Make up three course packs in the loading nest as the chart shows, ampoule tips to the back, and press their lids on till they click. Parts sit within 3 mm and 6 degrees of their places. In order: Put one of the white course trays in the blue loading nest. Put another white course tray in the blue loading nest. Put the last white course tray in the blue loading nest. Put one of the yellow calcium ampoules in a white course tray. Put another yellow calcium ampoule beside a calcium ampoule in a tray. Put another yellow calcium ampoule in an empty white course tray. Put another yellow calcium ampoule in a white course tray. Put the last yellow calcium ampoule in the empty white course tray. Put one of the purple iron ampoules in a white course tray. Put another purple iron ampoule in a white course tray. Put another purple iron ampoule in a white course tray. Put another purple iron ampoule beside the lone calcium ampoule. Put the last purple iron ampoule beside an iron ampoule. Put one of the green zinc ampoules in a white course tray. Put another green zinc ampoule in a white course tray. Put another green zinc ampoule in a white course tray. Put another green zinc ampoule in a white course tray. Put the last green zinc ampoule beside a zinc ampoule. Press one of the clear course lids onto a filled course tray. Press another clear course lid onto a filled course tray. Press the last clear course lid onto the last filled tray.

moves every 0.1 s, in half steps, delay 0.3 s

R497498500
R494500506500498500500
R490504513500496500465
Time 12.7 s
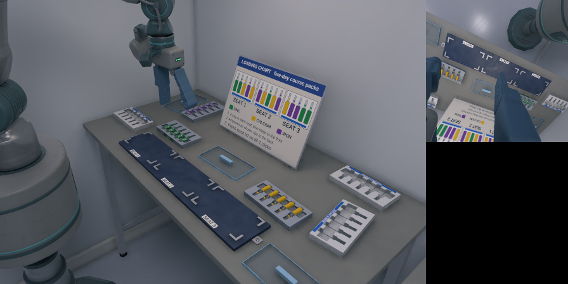C532 R466602463500600500428500569090e378501461

R475516535500488500500
R460532562500480500500
R446544589500470500500
R439552602502466499500
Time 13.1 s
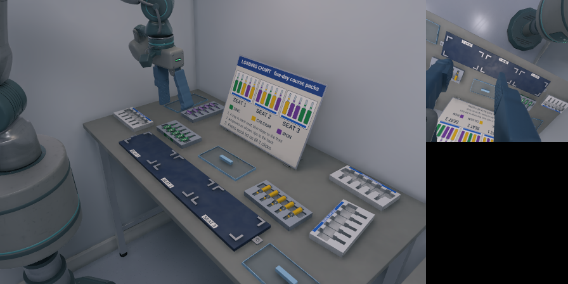C532 R464604466499600500426500567055e377501462

R435556607502464499500
R434556609502464499500
R435556609502462499500
R436558608503462501500
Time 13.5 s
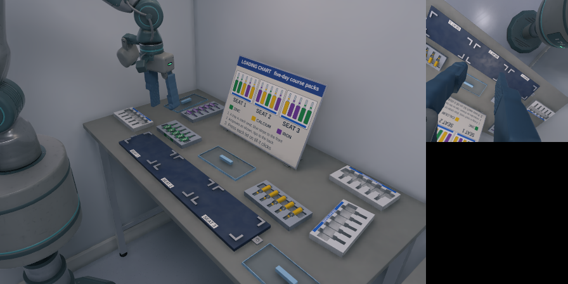C532 R455613483500600499414500551055e374501465

R435558609503464501500
R436558610503464501500
R435556611502464501500
R434556609502462502500
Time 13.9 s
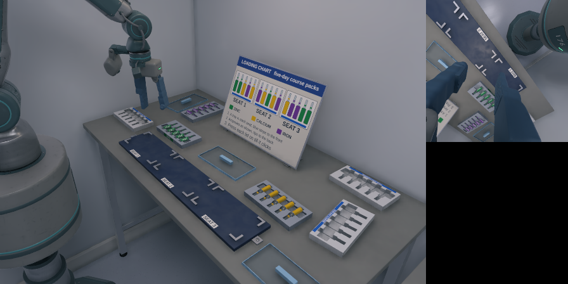C532 R442625505500600499404501527055e374501472

R436556608502462500500
R437558609504464500500
R437558611504464500500
R436558609504464502500
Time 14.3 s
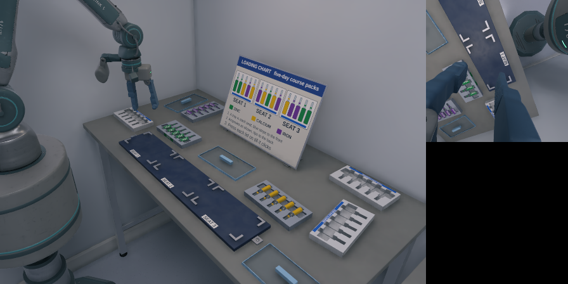C532 R429637527500600498400500501055e377504483

R437556610502462502500
R437556609502462500500
R438556609502462501500
R437558609504464501500
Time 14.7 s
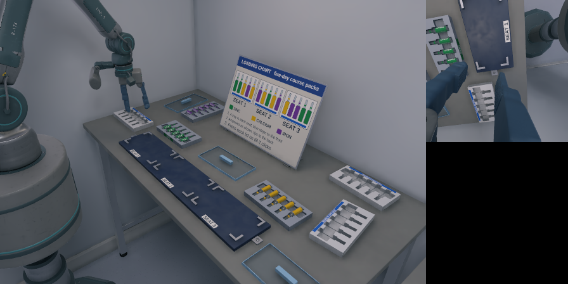C532 R415651552500600499404500473055e380512503

R441554605504466502500
R446550596504468502500
R459536573502474501500
R477522545503484499500
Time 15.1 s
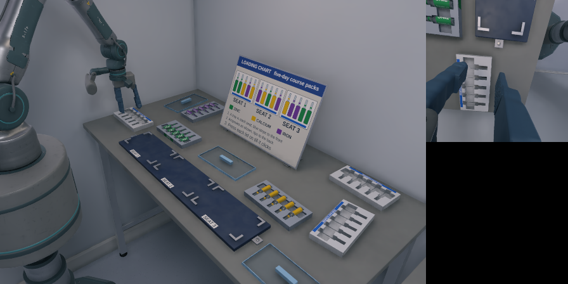C532 R404661571500600499413500451055e378519517

R491508518
hold
R500498500502500501500
hold
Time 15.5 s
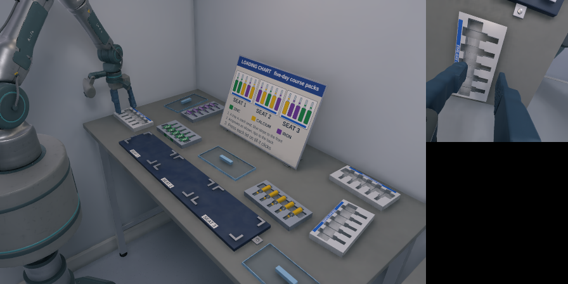C532 R397668584501600499421500438055e375528529

hold
R504508495
R506522492502498501500
R506538492
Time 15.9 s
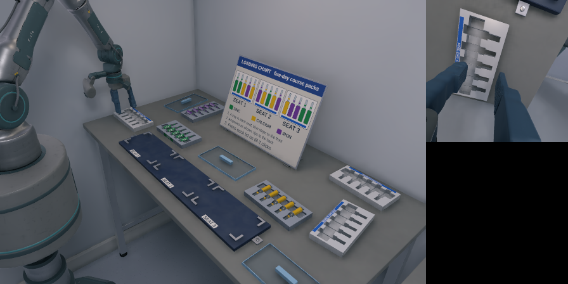C532 R397668585500600500421500438055e375529529

R504544495499498502500
R501544498
R501536498
R501524498
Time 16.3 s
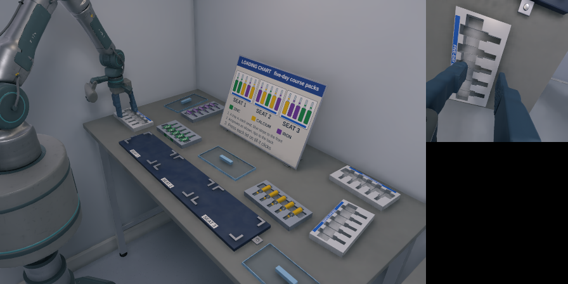C532 R398675584499600500422499437055e377533533

R503514500503500500490
R503506500
hold
hold
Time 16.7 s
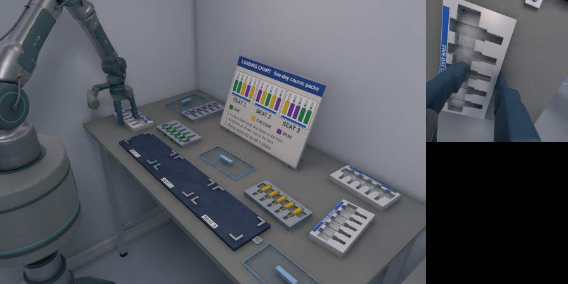C532 R398681584499600499422499437055e379536535

R501498498500500500494
hold
hold
R500492497
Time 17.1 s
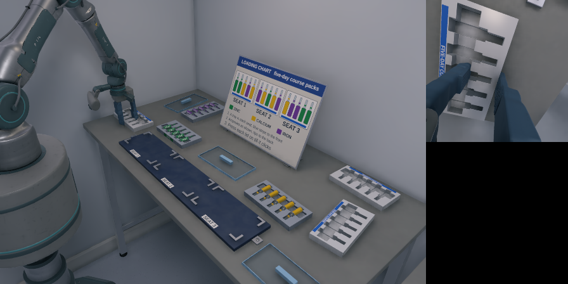C532 R398682585499600500422500437048e379537536

R500484497
R502460494500506500500
R503434490500514500500
R512422479500534500500
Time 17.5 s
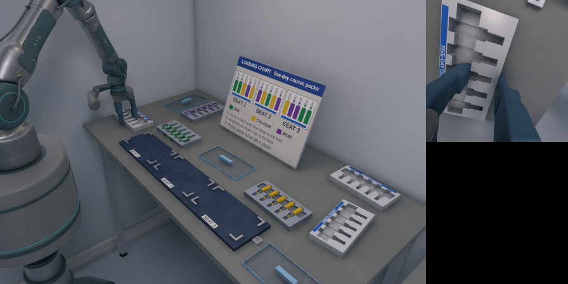C532 R398681585499600500422499437048e379536535

R519430467500560500500
R527452460499578502500
R531476457499586502500
R534494456500590500500
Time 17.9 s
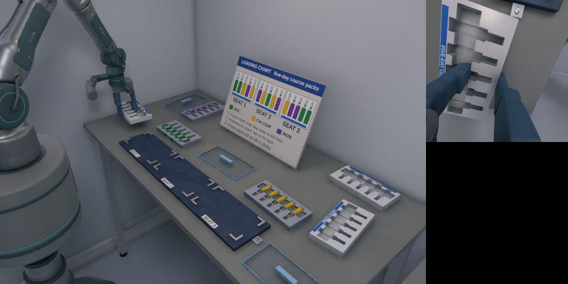C532 R401668581500600500409500458048e378527527

R536498456500592500500
R534496455500592500500
R535496454498592500500
R536498454500590500500
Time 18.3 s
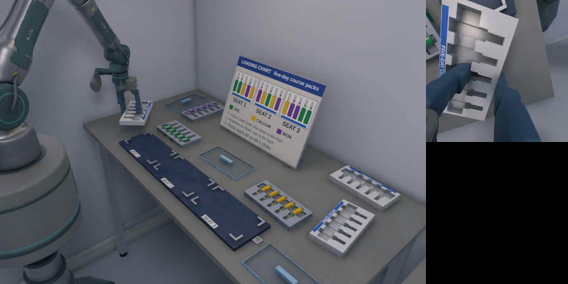C532 R406665574499600500401499512048e380524522

R538498454500590500500
R538498452499592498500
R539498452498592499500
R539498451498590499500
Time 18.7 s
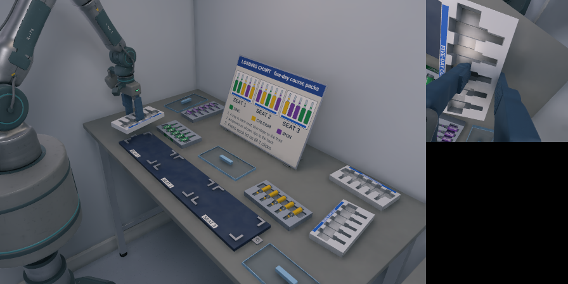C532 R415665564499600501434498575048e385522517

R539498451500590500500
R538496449500592500500
R537498448498592500500
R539498450498590500500
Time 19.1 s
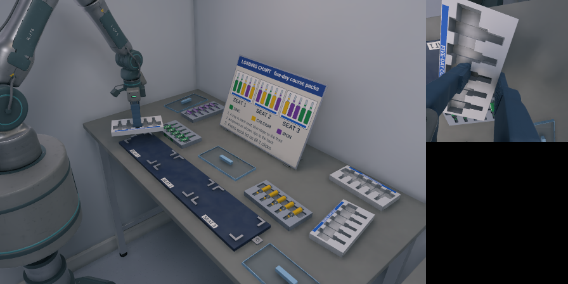C532 R422665556499600501485499599048e389521513

R538502450498590499500
R532512455499578498500
R523528463499562498500
R514534474499540498500
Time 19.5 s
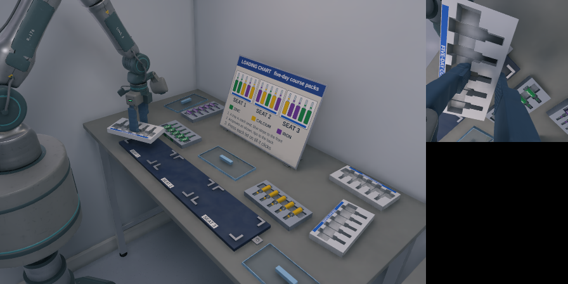C532 R431665544499600501555500584048e395520507

R508528488499520499500
R501514496
R498502499500500500500
hold
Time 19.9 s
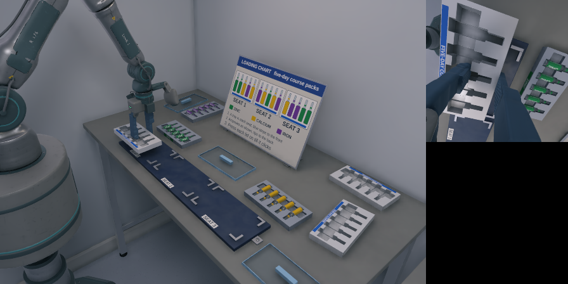C532 R434671539500600500578500562048e399523506

R498498499
hold
R507498498
R519498492496500502500
R530502488493500502500
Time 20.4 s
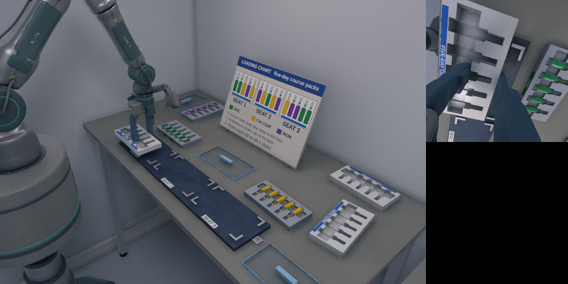C532 R435672539500600500579500562048e400524507

R535508484493500502500
R538512487492498501500
R537512492492498501500
R527512499494500501500
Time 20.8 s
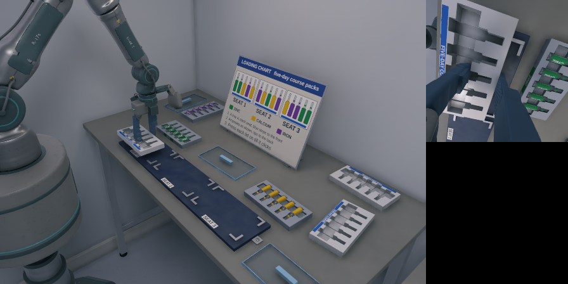C532 R438672538498600498579503562048e402525507

R511514499
R500512500500500500500
R495506503
R496502505502500501500
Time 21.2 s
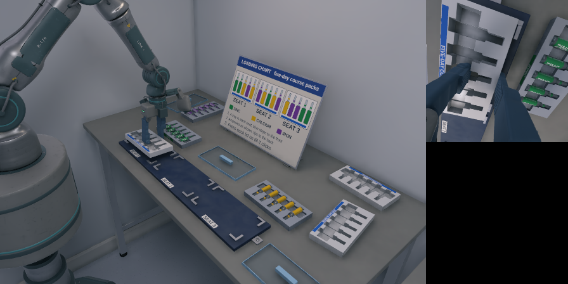C532 R445675536497600493578507562048e407530508

R499502502505500504500
R500504500
R502502501504502501500
R502500501504500498500
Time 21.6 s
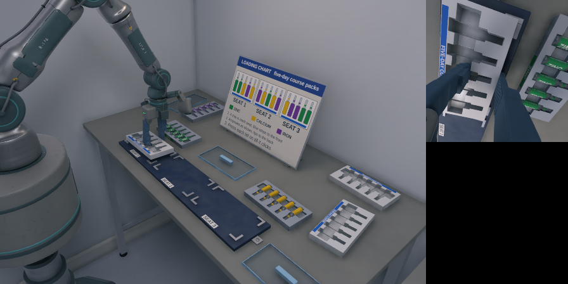C532 R445678537496600493578507562048e409532509

R500498500506500492500
R500500500508500491500
R500500500505500494510
R498500499502500497505
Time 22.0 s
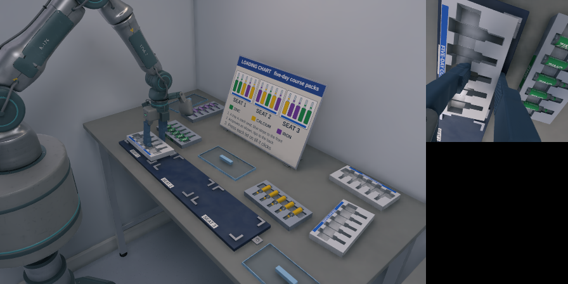C532 R446679537496600496578506562048e409532508

hold
hold
hold
hold
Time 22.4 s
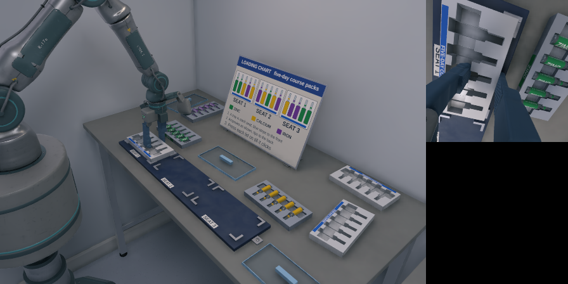C532 R446679537500600500579500562048e409531508

hold
hold
hold
R496496499
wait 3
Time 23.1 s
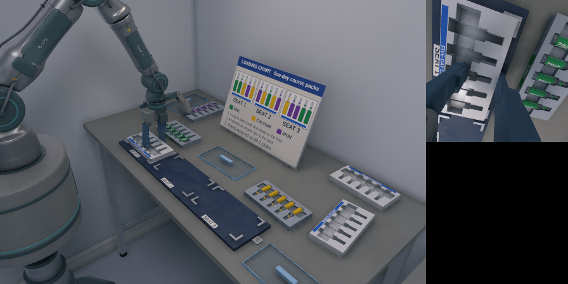C532 R446679537500600500579500562053e409531508

R500492500
R502486501
R502482501
R500480500
R498466499
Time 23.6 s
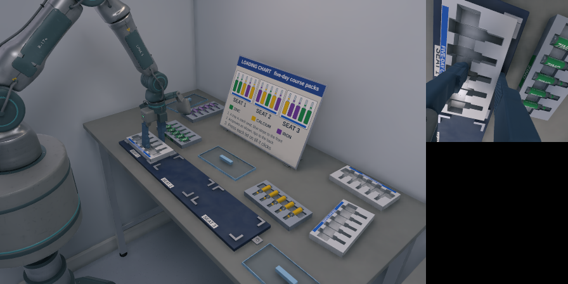C532 R446678537500600500579500562053e408531508

R497450498
R495440496
R495440496
R497456498
